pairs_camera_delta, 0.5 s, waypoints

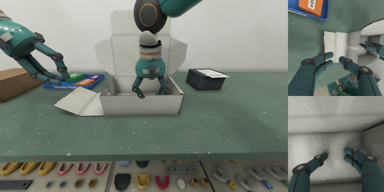R 24 0 361, 4 74 68, 100 -5 0, 39, tips 0 -29 145, 12 27 147, -12 28 147. L -260 -61 300, 52 68 52, 85 -44 -27, 13, tips 0 16 145, 12 -15 146, -12 -14 146. Base. Head 0 30. Camera 1061, 0 -87 -50

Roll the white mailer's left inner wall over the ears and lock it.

R: position x=+3 y=+11 z=+4 rotation rx=-0.5 ry=+0.2 rz=-0.6 grip=+9 thumb thumb_x=+0 thumb_y=-6 thumb_z=+2 index index_x=+0 index_y=+0 index_z=+0 middle middle_x=+0 middle_y=+5 middle_z=+2 | L: position x=-12 y=+2 z=-2 rotation rx=-2.1 ry=+0.3 rz=-0.5 grip=+1 thumb thumb_x=+0 thumb_y=+0 thumb_z=+0 index index_x=+0 index_y=+0 index_z=+0 middle middle_x=+0 middle_y=+0 middle_z=+0 | base forward=+0 left=+0 turn_left=+0.0
